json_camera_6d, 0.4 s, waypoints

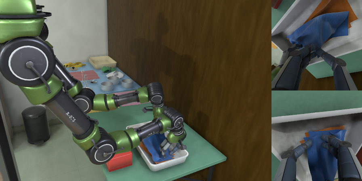R 159 311 1035, -29 84 45, -88 -5 -46, 22, tips 0 -20 145, 12 19 147, -12 19 146. L 123 210 1090, 6 97 23, 26 -23 94, 0, tips 0 9 146, 12 -7 148, -12 -6 148. Base. Camera 1523, 3 -92 -40
{"right": {"position": [0.159, 0.311, 1.035], "rotation": [0.368, 0.533, -0.762, -0.885, -0.051, -0.463], "gripper": 0.022, "thumb": [0.000, -0.020, 0.145], "index": [0.012, 0.019, 0.147], "middle": [-0.012, 0.019, 0.146]}, "left": {"position": [0.123, 0.210, 1.090], "rotation": [-0.965, -0.004, 0.264, 0.257, -0.232, 0.938], "gripper": 0.000, "thumb": [0.000, 0.009, 0.146], "index": [0.012, -0.007, 0.148], "middle": [-0.012, -0.006, 0.148]}, "base": [0.000, 0.000, 0.000]}

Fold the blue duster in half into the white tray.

{"right": {"position": [0.159, 0.312, 1.035], "rotation": [0.367, 0.533, -0.763, -0.885, -0.053, -0.463], "gripper": 0.024, "thumb": [0.000, -0.022, 0.146], "index": [0.012, 0.019, 0.147], "middle": [-0.012, 0.019, 0.146]}, "left": {"position": [0.125, 0.208, 1.099], "rotation": [-0.989, -0.009, 0.147, 0.144, -0.271, 0.952], "gripper": 0.000, "thumb": [0.000, -0.011, 0.136], "index": [0.012, 0.009, 0.140], "middle": [-0.012, 0.010, 0.140]}, "base": [0.000, 0.000, 0.000]}
